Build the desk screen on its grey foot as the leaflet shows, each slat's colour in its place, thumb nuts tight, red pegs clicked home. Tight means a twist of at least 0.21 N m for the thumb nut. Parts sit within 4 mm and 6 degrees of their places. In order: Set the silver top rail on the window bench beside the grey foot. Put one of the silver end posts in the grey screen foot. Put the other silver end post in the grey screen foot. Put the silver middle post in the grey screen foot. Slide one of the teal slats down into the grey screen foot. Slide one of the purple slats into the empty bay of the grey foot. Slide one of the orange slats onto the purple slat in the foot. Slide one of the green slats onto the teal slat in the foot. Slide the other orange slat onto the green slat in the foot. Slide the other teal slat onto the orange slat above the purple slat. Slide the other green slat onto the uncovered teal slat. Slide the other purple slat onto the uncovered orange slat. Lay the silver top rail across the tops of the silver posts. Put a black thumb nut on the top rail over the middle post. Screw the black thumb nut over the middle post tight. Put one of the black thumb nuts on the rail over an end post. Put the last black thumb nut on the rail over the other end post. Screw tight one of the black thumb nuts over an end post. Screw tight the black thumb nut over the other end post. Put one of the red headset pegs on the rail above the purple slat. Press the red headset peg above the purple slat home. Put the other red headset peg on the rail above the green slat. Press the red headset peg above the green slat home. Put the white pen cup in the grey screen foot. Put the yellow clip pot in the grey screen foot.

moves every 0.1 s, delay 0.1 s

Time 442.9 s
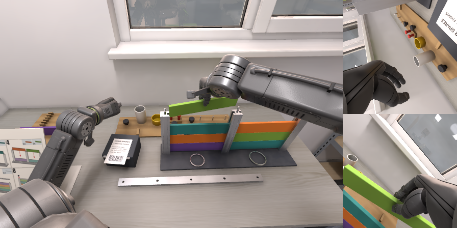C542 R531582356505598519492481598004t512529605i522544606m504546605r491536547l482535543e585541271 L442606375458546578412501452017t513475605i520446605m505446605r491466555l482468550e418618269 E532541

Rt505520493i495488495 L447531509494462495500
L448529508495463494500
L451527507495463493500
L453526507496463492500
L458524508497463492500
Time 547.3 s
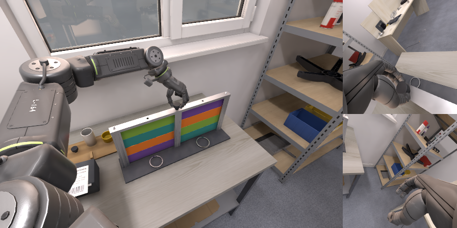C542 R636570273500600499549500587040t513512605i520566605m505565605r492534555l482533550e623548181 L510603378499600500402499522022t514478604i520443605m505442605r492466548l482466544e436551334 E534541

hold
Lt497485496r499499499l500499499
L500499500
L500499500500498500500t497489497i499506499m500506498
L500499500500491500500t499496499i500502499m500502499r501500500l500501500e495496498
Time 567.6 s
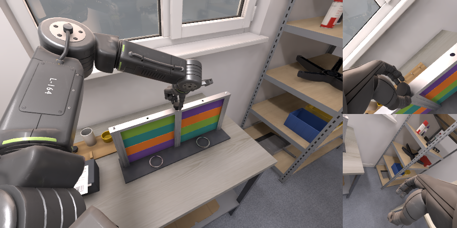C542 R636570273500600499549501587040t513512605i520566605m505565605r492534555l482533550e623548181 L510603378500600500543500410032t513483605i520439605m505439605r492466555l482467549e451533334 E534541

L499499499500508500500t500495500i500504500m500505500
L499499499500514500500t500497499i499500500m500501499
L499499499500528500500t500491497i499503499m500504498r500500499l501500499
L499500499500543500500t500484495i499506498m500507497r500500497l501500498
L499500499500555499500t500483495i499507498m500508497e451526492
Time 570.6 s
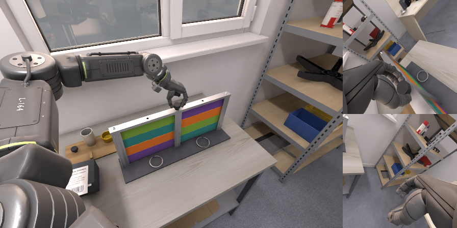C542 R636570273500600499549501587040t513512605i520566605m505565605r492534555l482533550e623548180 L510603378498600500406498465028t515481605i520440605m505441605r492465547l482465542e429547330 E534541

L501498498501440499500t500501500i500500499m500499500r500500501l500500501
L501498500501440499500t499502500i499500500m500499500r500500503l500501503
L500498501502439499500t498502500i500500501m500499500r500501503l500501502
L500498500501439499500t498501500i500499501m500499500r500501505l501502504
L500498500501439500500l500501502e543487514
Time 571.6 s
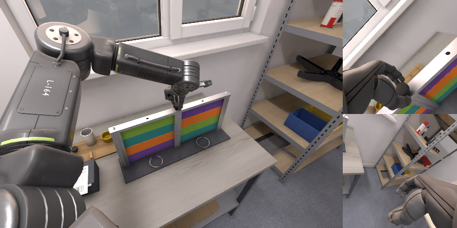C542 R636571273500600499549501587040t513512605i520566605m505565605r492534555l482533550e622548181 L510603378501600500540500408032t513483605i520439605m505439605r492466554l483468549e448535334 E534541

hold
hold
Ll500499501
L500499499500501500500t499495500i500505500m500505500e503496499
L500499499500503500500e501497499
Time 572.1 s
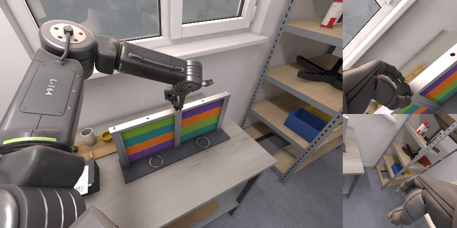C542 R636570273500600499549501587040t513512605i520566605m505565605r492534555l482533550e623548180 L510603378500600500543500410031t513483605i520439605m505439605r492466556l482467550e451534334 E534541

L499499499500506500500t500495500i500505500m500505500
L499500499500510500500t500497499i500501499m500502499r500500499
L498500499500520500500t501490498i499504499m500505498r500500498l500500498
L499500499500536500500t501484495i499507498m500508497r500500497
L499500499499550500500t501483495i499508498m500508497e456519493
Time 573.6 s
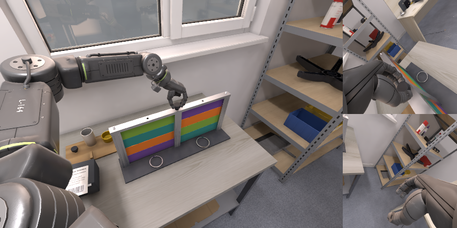C542 R636570273500600499549501587040t513512605i520566605m505565605r492534555l482533550e623548181 L510603378499600500402499483020t521476604i520443605m504445605r492466549l482467544e428548330 E534541

L500499499500534499500
L500499499499516499500t485488496i499508498
Lt486489496i500505499m501506498r500499499l500499499
Lt486491497i500504499m501505498
Lt486492497m501504498r500499499
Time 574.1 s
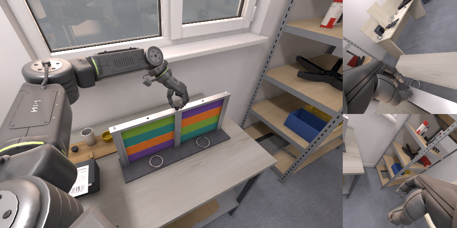C542 R636570273500600499549500587040t513512605i520566605m505565605r492534555l482533550e623548181 L510603378501600500402501520017t522475604i520445605m504444605r492465548l482465543e435552334 E534541

Lt493495499i500502499m501503499
L500499501500498501500t496498500i500501500m500501500
L499500501500495501500t500501500i500499500m499500500r500501500
L499500501500488501500t499501500i500499500m499499500e494495497
L499501500500481500500t498502500i499498500m500498500
L498502500499471500500t498502500i499498500m500497500
L498502499499465500500t498504500i499496500m500496500
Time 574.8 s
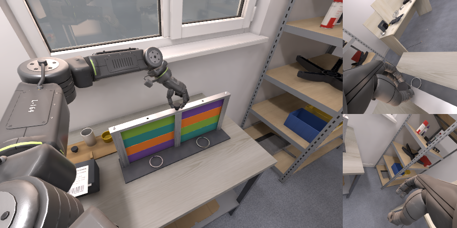C542 R636570273500600499549501587040t513512605i520566605m505565605r492534555l482533550e623548181 L510603378500600501400500509022t525477604i521443605m504443605r492466547l482465542e433551333 E534541

L499501498499473500500t498504500i500496500
L500499498500485499500t499503500
Lt496502500i500499500r500500502l500502502
Lt494501501m501500500r500500504l500502504
Lt493501501r500501504l500501503
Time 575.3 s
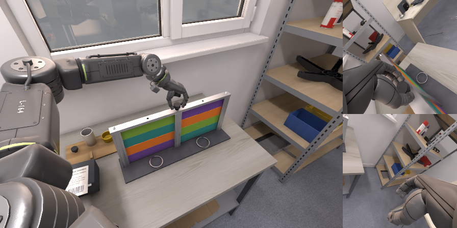C542 R636570273500600499549501587040t513512605i520566605m505565605r492534555l482533550e623548181 L510604378501600500403501476030t522481604i520438605m504439605r492466547l482465543e428549330 E534541

Lt494501500l501500505
Lr500499503
Lr500499503
L499499498500500501500t499501500
Lr500500502l500500501
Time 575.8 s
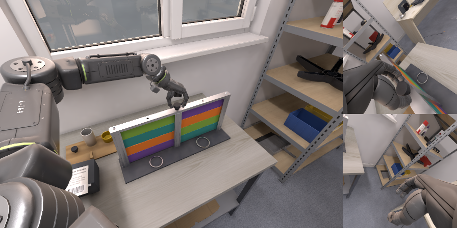C542 R636570273500600499549501587040t513512605i520566605m505565605r492534555l482533550e623548180 L510604378501600500403501477032t514483604i520438605m505439605r492466553l482467549e428549330 E534541

Lt499500500
L499500499
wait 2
L499499499t500495500i500505500m500505500
hold
Lm500505500
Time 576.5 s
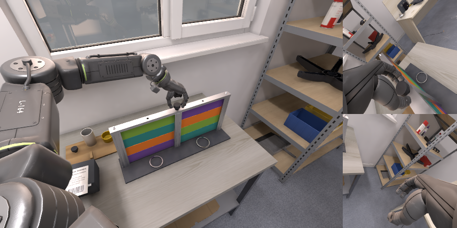C542 R636570273500600499549501587040t513512605i520566605m505565605r492534555l482533550e623548180 L510604378500600500403500477030t513482604i520439605m505440605r492466555l482467550e428549330 E534541

Lt500496500i500499500m500500499
Lt500493498i499504499m500504498
L499499499500501500500t502478493i498512497m500511496r500500498l500500498
L499499499500503500500t504466484i498519493m499519492
L500499499500506500500t504464482i498521492m499520491r500500498
L499499499500509499500t504464482m499520491r500500498l501500498
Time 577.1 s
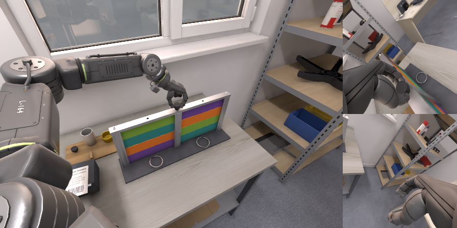C542 R636570273500600499549501587040t513512605i520566605m505565605r492534555l482533550e623548180 L510604378500600500403500478022t513477604i520443605m505443605r492466553l482467548e428549330 E534541

L499499499500510499500r500500498
L499499499500510500500r500500498l501500498e507498503
L500499498500510500500r500500498l500500498
L500499499500510500500t502466483i496519493m501518492r500500498
L500499498500510500500t501468485i496518494m501517493r500500498l500500498
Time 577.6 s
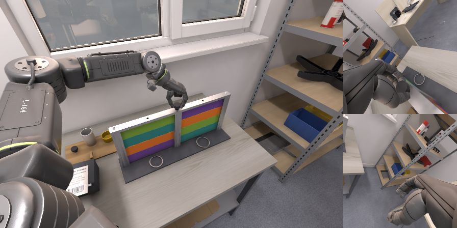C542 R636570273500600499549501587040t513512605i520566605m505565605r492534555l482533550e623548180 L510603378500600500400500491020t515476604i521444605m503444605r492466551l483467546e430549331 E534541

L499499498500510500500t500469485i497517494m501516493r500500498
L499499498501510500500t499470487m500515494l500499498
L499499498500510500500t498471488i498517495m500514494r499499499
L499499497500510500500t496472488i497516495
L499499497500510500500t495473488r500499499l500499499
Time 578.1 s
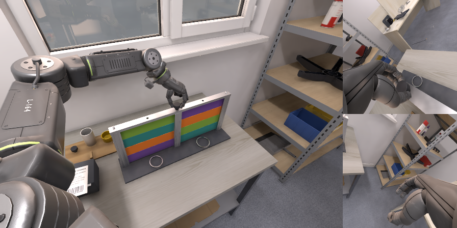C542 R636570273500600499549501587040t513512605i520566605m505565605r492534555l482533550e623548180 L510603378500600500400500504020t518476604i521443605m504445605r492466548l482466543e432550331 E534541

L500499497500511500500t494474489m501512495r500499499
L500499498500511500500
L499499497500511500500t493473488i499517494m501513494r500499499
L499499497500511500500t492472487i499518494
L499499497500511500500
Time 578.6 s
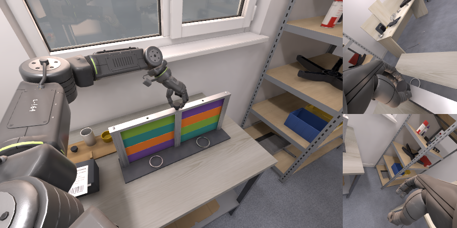C542 R636570273500600499549501587040t513512605i520566605m505565605r492534555l482533550e623548180 L510603378500600500402500518020t519476604i519442605m503445605r492464547l482465542e435551333 E534541

L499499497500511500500m501514494
L499499497500510500500t492471487
hold
L500499498500505500500t491472488i497516495m502514494
hold
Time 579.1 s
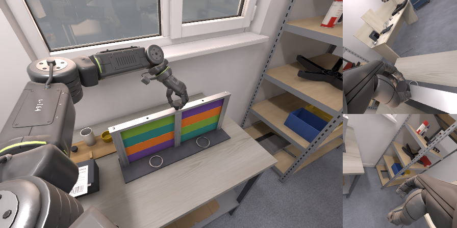C542 R636570273500600499549501587040t513512605i520566605m505565605r492534555l482533550e623548180 L510603378501600500405501531020t518476604i521443605m503445605r492464547l482465542e437551334 E534541

Lt490473488m502513494
L499499497
Lt488474488i497516495m501512495
L499499497500500501500t494486496i499508498m501506498
L499499497500498501500t501500500i501500500m500501500
L499499497500492501500t501501500i500499500m500499500
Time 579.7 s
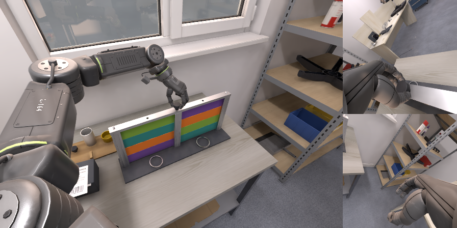C542 R636570273500600499549501587040t513512605i520566605m505565605r492534555l482533550e623548180 L510603378501600500405501532021t517477604i521442605m504445605r492464547l482465542e438552334 E534541

L499500497500485500500t500501500i500498500m500498500
L499500498500472500500t499501500i500498500m500498500e481494492
L499501499500456500500t500502500i500497500m500498500
L499500499500454500500t498504500m501496500r500501503l500501503
L500499499500468499500t497504500i499499500m501496499
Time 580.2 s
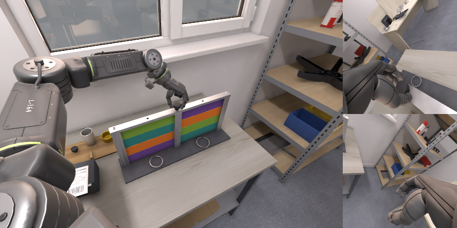C542 R636570273500600499549501587040t513512605i520566605m505565605r492534555l482533550e623549180 L510604378499600500400499496027t517480604i521439605m503441606r492464547l482465542e432550332 E534541

Lt496503500m502497500r500502506l500502505
Lt497501500i499500500m501499500r500501503l500501503
hold
Lr500500502l500500501
Lt499497500i500503500m500503500r500500504l501500503
Lt499495500i500505500m500505500
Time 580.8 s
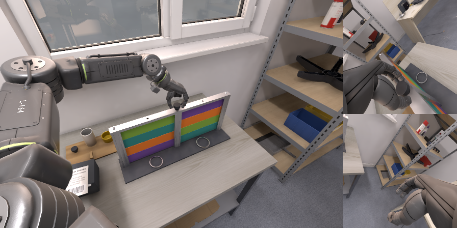C542 R636571273500600499549501587040t513512605i520566605m505565605r492534555l482533550e623548180 L510604378500600500403500476033t513483604i520439605m505438605r492466552l482467547e428549330 E534541

Li500505500m500505500
Lt500496500i500506500m500505500
L499500499t501500500i500502500m500501500
Lt502485496i499508498m500507497r500500498l500500499
L499500499500501500500t503470489i498515495m500513494l500500498
L499500499500504500500t505461481i497520492m499519491r500500497
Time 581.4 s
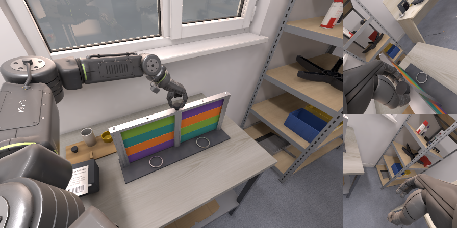C542 R636571273500600499549501587040t513512605i520566605m505565605r492534555l482533550e623548180 L510604378500600500403500476023t513479604i520443606m505443605r492466555l482467550e428549330 E534541

L499499499501507500500t505463482i497520492m499518492l501500498
L499499499501509500500t505462480i497522491m500519491r500500498l501500498
L500499499500509500500t505463481r500500498
L500499499500509500500r500500498l500500498
L500499497500510500500t502465482i496521492m497517492r500500498l500500498
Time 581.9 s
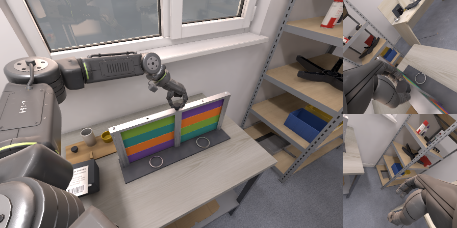C542 R636571273500600499549501587040t513512605i520566605m505565605r492534555l482533550e623548180 L510604378500600500401500486021t515477604i521444605m507444605r492466552l483467547e429550330 E534541

L499499496500510500500t500467485i496519493m497515494r500500498
L499499496500511500500t499470487i497518494m498514495r500500498l500500498e507499503
L499499498500510500500t499472488i498518494m500512495r500500498
L500499497500511500500t498473489i498517494
L499499497500510500500t496474490r499499499l500499499
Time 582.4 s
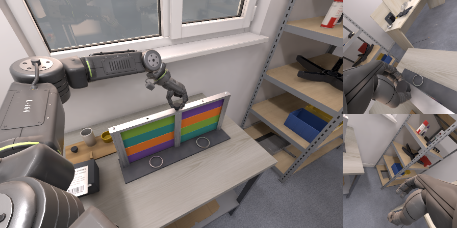C542 R636570273500600499549501587040t513512605i520566605m505565605r492534555l482533550e623548180 L510604378500600500400500500021t517477604i520443606m504445605r492466549l482467544e431550331 E534541

L500499497500511500500t495475491i498516495m501510496
L499499497500511500500t495475490
L499499497500511500500t495474489i498517494m501511495r500499499l500499499
L499500498500510500500
L499499497500511500500t494471487i498518493m501513494r500499499
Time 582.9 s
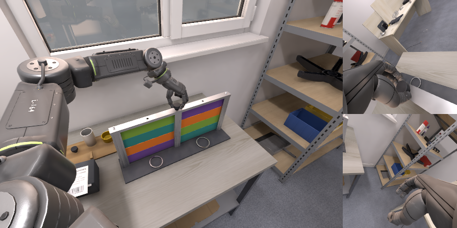C542 R636570273500600499549501587040t513512605i520566605m505565605r492534555l482533550e623548180 L510604378500600500401500514020t517477604i520443606m504445605r492465548l482465543e433551332 E534541

L499499497500511500500t494468485i497520493m501514494r500499499
L499499497500511500500t494467484i497521492m501515493
L499499497500511500500t493466483i497522492m501516493
L499499497500510500500
L499499497500508500500t491466483m501515493
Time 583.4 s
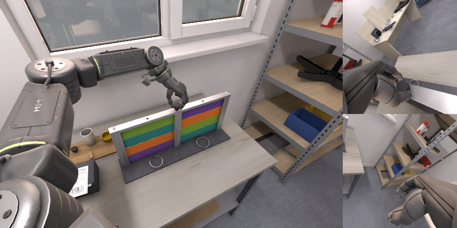C542 R636570273500600499549501587040t513512605i520566605m505565605r492534555l482533550e623548180 L510604378501600500404501527019t519476604i520443606m503446605r492464547l482465543e436552333 E534541

Lt490468484i498521492m501514493
Lt489469485i498520493m502513494
Lt488470486
Lt487471487i498519494
Lt487472487i498518494m501512495
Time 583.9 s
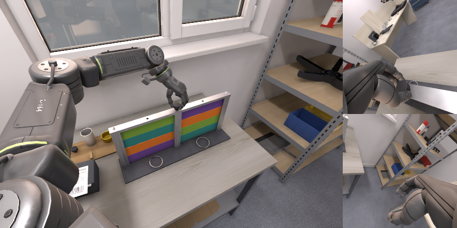C542 R636570273500600499549501587040t513512605i520566605m505565605r492534555l482533550e623548180 L510604378501600500405501531020t519476604i520443606m504445605r492464547l482465543e438552334 E534541

L499499497500501501500t495486496i499509498m500506498
L499499497500498501500t501499500i499500500m499500500
L499499497500493500500t501501500i499499500m500499500
L499500498500485500500t500501500i499498500m500498500
L499500498500472500500t500501500i500498500m501498500e483493493
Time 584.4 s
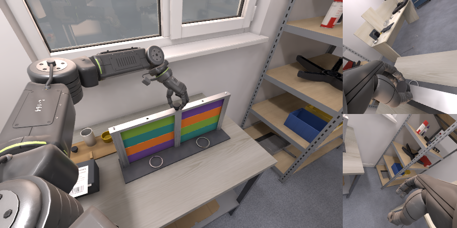C542 R636570273500600499549501587040t513512605i520566605m505565605r492534555l482533550e623548180 L510604378500600500404500527024t519479605i521442606m504443605r492464547l482465543e437552334 E534541

L498500499500456501500t500502500i500497500m500498500
L499499498500455499500t498505500i500496500m501495500r500500502l500501503
L500498498500469498500t496504500m501495500r500501503
Lt495503500i499499500r500502506l500502505
Lm501500500r500501503l500501503
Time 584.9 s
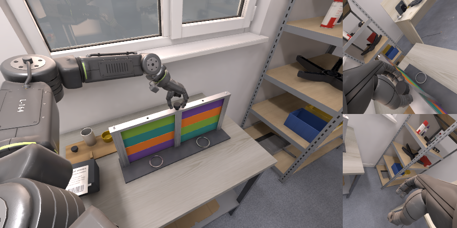C542 R636570273500600499549501587040t513512605i520566605m505565605r492534555l482533550e623548181 L510603378500600500402500478033t516483605i520437606m505438605r492465549l482466545e429548330 E534541

hold
Lt499500500r500500502l501500501
Lt499497500i500504500m500503500r500501504l501500503
Lt499495500i500507500m500505500
Lt499495500m500505500r500500502
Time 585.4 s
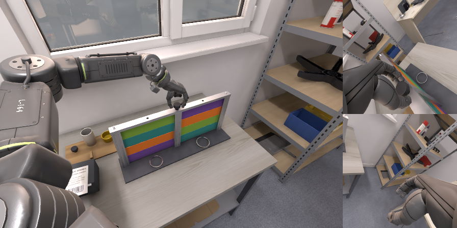C542 R636570273500600499549501587040t513512605i520566605m505565605r492534555l482533550e623548181 L510603378501600500403501476030t513482605i520440606m505439605r492466554l482467549e428548330 E534541

Lt500495500i500506500m500505500
L499500499t500499500i500503499m500501500
Lt501484496i499510497m499507497r500500499l500500499
L498500499500501501500t503470488i498517494m499514494r500500497l500500498
L499500499500503500500t505461480i497522491m499519490
L499499500500506500500t505463481l501500498
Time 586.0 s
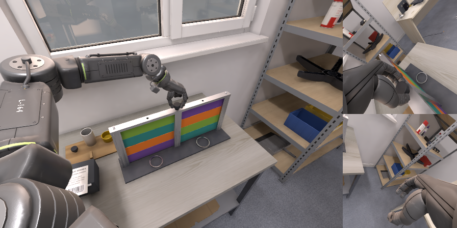C542 R636570273500600499549501587040t513512605i520566605m505565605r492534555l482533550e623548181 L510604378500600500403500477021t513477604i521444606m505443605r492466554l482467549e428548330 E534541

L499499500500509500500t505463481i496523491m500520491r500500498l501500498
L500499499500510500500t504463481r500500498
L500499499500510500500r500500498l500500498
L499499498500510500500t501465483i498522492m497518492r500500498l500500498
L499499498500510500500t500467485i498520493m497516494r500500498
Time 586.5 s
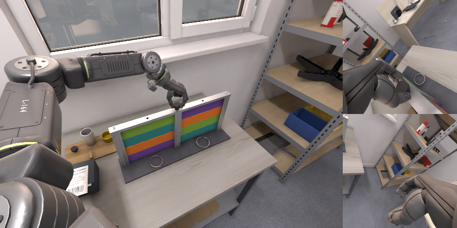C542 R636570273500600499549501587040t513512605i520566605m505565605r492534555l482533550e623548180 L510604378500600500401500489021t516477604i519444606m507444605r492466551l483467546e429549330 E534541

L499499498500510500500t499470487i498519493m498514494r500500498l500500498
L499499499500510500500t498472489i498518494m501512495r500499498
L499499499500510500500t497474489i499517494l500499499
L499499498500510500500t496475491i498516495m501511496l500499499
L499499498500510500500t494476491m501510496r499499499
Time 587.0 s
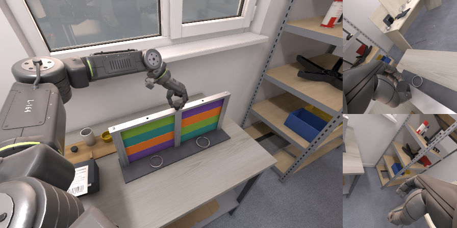C542 R636570273500600499549501587040t513512605i520566605m505565605r492534555l482533550e623548180 L510603378500600500400500503020t518477604i521444606m504445605r492466548l482466544e432550331 E534541

L499499498500511500500l500499499
L499499498500511500500t493476491e510499504
L499499498501511500500t493473489i499518494m500512495r500499499
L499499497500510500500t493471487i499519493
L499499497500511500500t492470487m500513494
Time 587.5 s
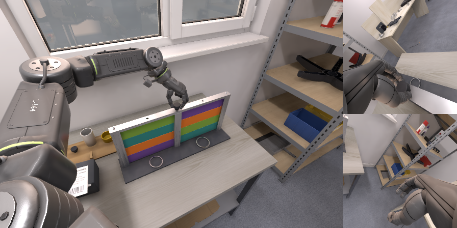C542 R636570273500600499549501587040t513512605i520566605m505565605r492534555l482533550e623548180 L510604378500600500401500517021t518477604i520443606m504445605r491465547l482465543e434551333 E534541

L499499498500511500500
L499499498500511500500t491470486m501514494
L499499498500510500500
L499499498500508500500
hold
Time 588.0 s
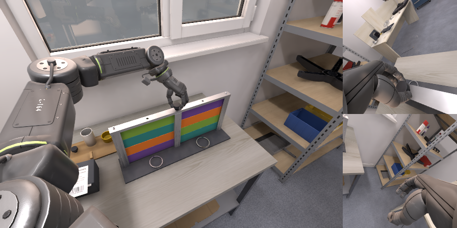C542 R636570273500600499549501587040t513512605i520566605m505565605r492534555l482533550e623548180 L510604378500600500405501530019t519477604i521444606m504446605r492464547l482465543e437551334 E534541

Lt488470486m501513494
hold
Lt486471487m501512495
hold
Lt495486496i498509498m501506498
L499500498t501500500i500500501m500501500
Lt500501500i500499500m500499500
Lt499501500i500499500m500498500
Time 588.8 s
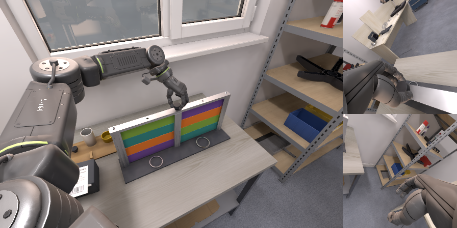C542 R636570273500600499549501587040t513512605i520566605m505565605r492534555l482533550e623548180 L510604378500600500405501532021t521478604i521443606m503445605r492464547l482465543e438552334 E534541

Lt498502500i500498499m500498500
Lt499502500i500497500m500498500
L499496499t496509500i500492500m501492500r500500502l500500502
L499487499t495508500m501489499r500501503l500501503
L494478500t495506500i499495499m502492499r500502506l500502505
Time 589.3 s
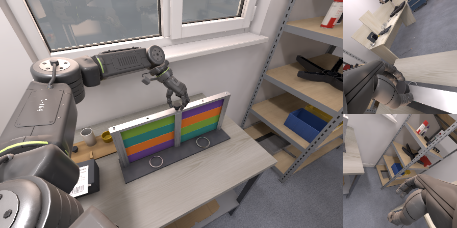C542 R636570273500600499549501587040t513512605i520566605m505565605r492534555l482533550e623548180 L510604378500600500406500533033t518483604i521438606m504439605r492464548l482465544e439552334 E534541

L485471502500499500500t496502500m501498500r500500504
L470474505500498500500r500500502l500500503
L454486508500497500500r500500502l501500501e476496489
L443504509500497500500t499500500l501500501e473501488
L441521509500497500500
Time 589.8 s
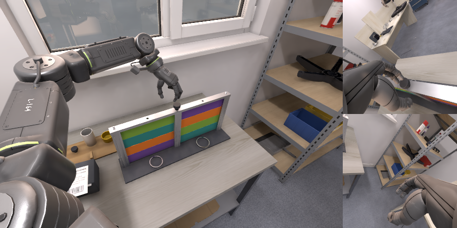C542 R636570273500600499549501587040t513512605i520566605m505565605r492534555l482533550e623548180 L499595380500600500405500531040t513487604i520434605m505434605r492466553l482467548e433549332 E534541

L445533509500496500500r500500502l500500501
L450542508500495501500l500500501
L454547508500492501500
L456549507501488501500
L457550506501481501500
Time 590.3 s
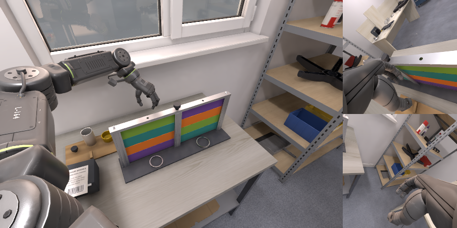C542 R636570273500600499549501587040t513512605i520566605m505565605r492534555l482533550e623548181 L478610384500600499403500524040t513487604i520434605m505434605r492466555l482467550e424554328 E534541

L457549506501472500500
L457549506500465500500
L456549507500459500500
L457549507500456501500
L458548507501455501500e485504487
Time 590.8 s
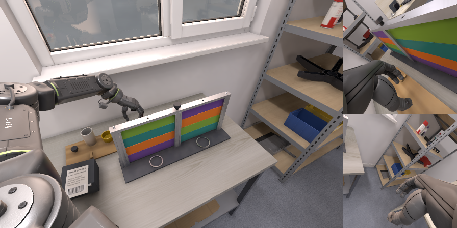C542 R636570273500600499549501587040t513512605i520566605m505565605r492534555l482533550e623548181 L460631387500600499402500479040t513487604i520434605m505434605r492466555l482467550e415560321 E534541

L464546505501460501500
L472544504501468500500
L482539502501479500500
L491531501
L497521500
